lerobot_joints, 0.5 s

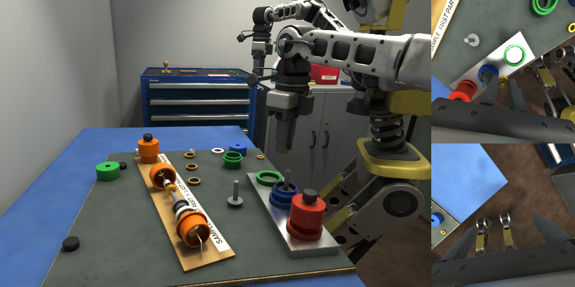R joints 137 38 -123 110 -56 79 -122, 391 -157 1045, 0 0 -100, 0 -100 0, 110. L joints 80 105 -70 139 100 -94 13, 241 364 959, 0 -1 -100, -38 -92 1, 20. Torso joints 371. Base. Camera 218 941 1170, 28 -89 -35, -95 -30 3
{"right_j1.pos": 136.8, "right_j2.pos": 37.6, "right_j3.pos": -122.6, "right_j4.pos": 109.6, "right_j5.pos": -56.2, "right_j6.pos": 79.1, "right_j7.pos": -121.9, "right_grip.pos": 100, "left_j1.pos": 79.9, "left_j2.pos": 104.6, "left_j3.pos": -70.3, "left_j4.pos": 138.9, "left_j5.pos": 99.6, "left_j6.pos": -94.4, "left_j7.pos": 12.8, "left_grip.pos": 19, "t1.pos": 371.1, "forward.pos": 0.0, "left.pos": 0.0, "turn_left.pos": 0.0}

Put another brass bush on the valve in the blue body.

{"right_j1.pos": 136.9, "right_j2.pos": 37.6, "right_j3.pos": -122.6, "right_j4.pos": 109.6, "right_j5.pos": -56.2, "right_j6.pos": 79.1, "right_j7.pos": -121.9, "right_grip.pos": 100, "left_j1.pos": 79.3, "left_j2.pos": 113.6, "left_j3.pos": -74.3, "left_j4.pos": 135.2, "left_j5.pos": 97.3, "left_j6.pos": -91.0, "left_j7.pos": -0.1, "left_grip.pos": 13, "t1.pos": 370.5, "forward.pos": 0.0, "left.pos": 0.0, "turn_left.pos": 0.0}
